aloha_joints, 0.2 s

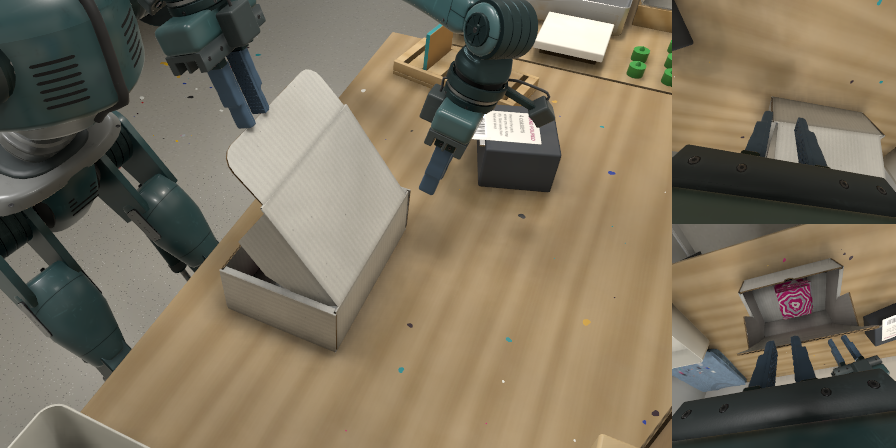R joints 140 22 -106 107 -65 77 74, 408 -37 256, 35 3 -94, -8 100 0, 20. L joints 101 13 -99 45 115 -98 38, 576 111 121, -19 -15 -97, 10 -99 13, 30. Torso joints 295. Base. Camera 777 -486 660, -35 61 -71, 87 50 0
[1.757, 0.233, -1.721, 0.792, 2.006, -1.707, 0.657, 0.28, 2.441, 0.386, -1.859, 1.862, -1.126, 1.347, 1.289, 0.18, 0.295, 0.000, 0.000, 0.000]

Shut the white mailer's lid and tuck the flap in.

[1.718, 0.079, -1.714, 0.671, 1.992, -1.681, 0.690, 0.28, 2.436, 0.385, -1.862, 1.861, -1.129, 1.344, 1.286, 0.18, 0.294, 0.000, 0.000, 0.000]
